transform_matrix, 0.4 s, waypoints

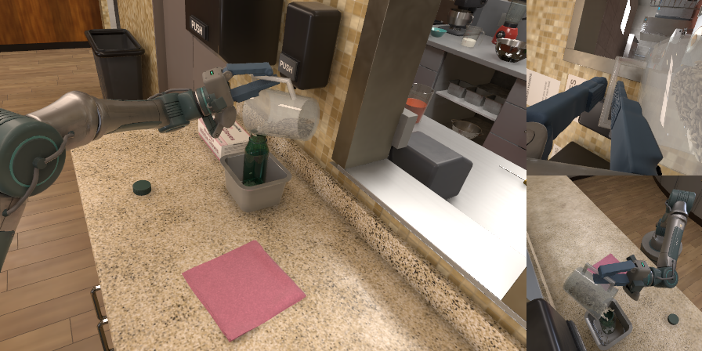R 730 308 380, 88 -30 36, 37 -1 -93, 13. Camera 304 -372 668, 44 69 -57, 87 -48 9
matrix: -0.278 0.374 0.885 0.730 -0.955 -0.009 -0.296 0.308 -0.102 -0.927 0.360 0.380; gripper: 0.013

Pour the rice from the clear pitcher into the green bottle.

matrix: -0.353 0.158 0.922 0.762 -0.933 -0.136 -0.334 0.325 0.073 -0.978 0.196 0.383; gripper: 0.000
